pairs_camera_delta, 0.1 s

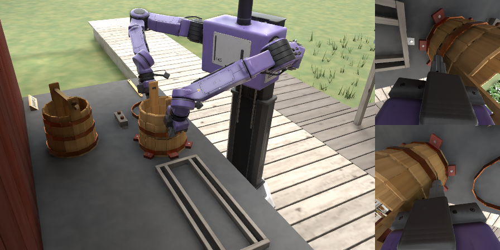R -150 -68 1418, 18 98 13, -40 -5 92, 0. L -57 32 1255, -21 55 81, -39 -81 45, 0. Base. Camera 1595, 1 -85 -52

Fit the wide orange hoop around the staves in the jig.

R: position x=+4 y=+18 z=+1 rotation rx=-1.0 ry=+0.3 rz=-0.7 | L: position x=-4 y=+11 z=+17 rotation rx=+1.4 ry=+0.1 rz=+0.2 | base forward=+0 left=+0 turn_left=+0.0
